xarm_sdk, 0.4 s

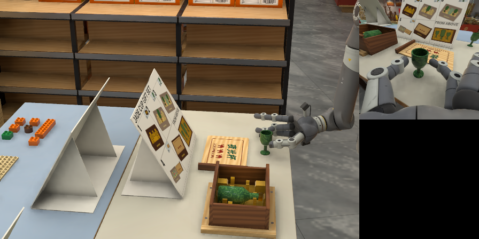R 514 -99 55, 63 76 -14, 77 -64 0, 52, tips 0 -39 176, 30 125 157, 0 36 178, -30 125 157. Camera -161 1518 951, 49 -76 -43, -84 -54 -1
arm.set_servo_cartesian([513.8, -98.9, 54.6, 179.7, -82.0, 50.5])
arm.set_gripper_position(290)
arm.move_thumb(0.0, -38.8, 175.8)
arm.move_index(30.3, 124.9, 156.9)
arm.move_middle(0.0, 36.4, 177.9)
arm.move_ring(-30.3, 125.0, 156.7)

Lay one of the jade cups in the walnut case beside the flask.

arm.set_servo_cartesian([513.8, -99.2, 54.6, 179.8, -82.0, 50.4])
arm.set_gripper_position(169)
arm.move_thumb(0.0, -30.1, 175.8)
arm.move_index(30.3, 124.6, 156.7)
arm.move_middle(0.0, 26.9, 178.0)
arm.move_ring(-30.3, 124.7, 156.6)
